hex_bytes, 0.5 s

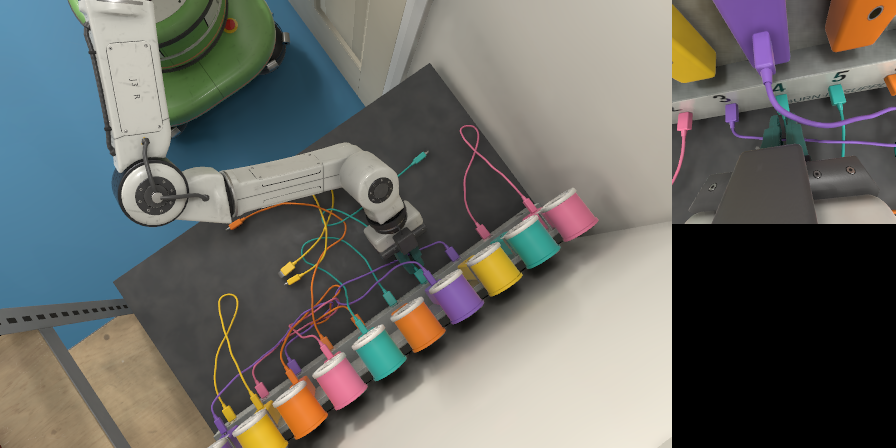R 147 1088 35, 40 72 -57, -82 0 -58, 11. Base. Camera 1124, 0 100 10, 100 0 0

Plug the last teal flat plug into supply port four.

79A80579F800800800E238088007FF
